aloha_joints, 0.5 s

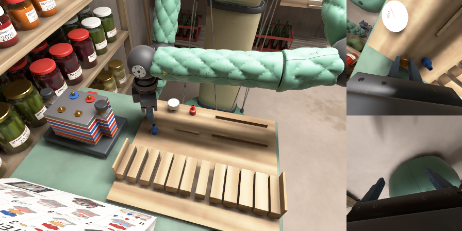R joints 23 -4 126 27 105 47 9, 267 -297 198, -36 34 -87, -87 -46 18, 110. L joints 64 18 -89 98 64 -86 21, 666 -109 875, 0 0 -100, 86 52 0, 23. Torso joints 818. Base. Camera 1115 158 1441, -62 -25 -74, -37 93 -1
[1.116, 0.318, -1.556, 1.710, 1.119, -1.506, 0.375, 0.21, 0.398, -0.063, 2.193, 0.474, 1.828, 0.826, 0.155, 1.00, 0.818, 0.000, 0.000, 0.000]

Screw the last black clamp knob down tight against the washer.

[1.152, 0.315, -1.438, 1.778, 1.176, -1.645, 0.864, 0.13, 0.399, -0.063, 2.193, 0.474, 1.828, 0.826, 0.155, 1.00, 0.818, 0.000, 0.000, 0.000]
